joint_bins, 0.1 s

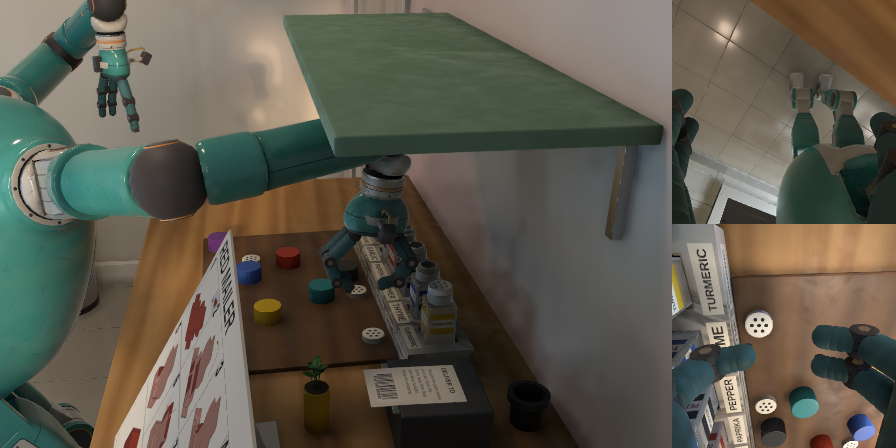R joints 112 117 -88 88 -71 100 22, 357 -584 106, -12 6 -99, -89 43 14, 37, tips 0 -28 130, 12 26 131, -12 26 131. L joints 107 74 -34 130 -55 114 1, 321 197 195, 0 1 -100, 0 -100 -1, 126, tips 0 75 145, 12 -74 147, -12 -74 147. Torso joints 404. Base. Camera -250 -1317 617, 55 73 -40, 80 -60 0

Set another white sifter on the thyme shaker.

125 131 129 132 130 121 158 74 128 128 128 128 128 128 128 128 128 128 128 128 128 128 128 128 255 128 128 128 128 128 128 128 128 128 128 128 128 128
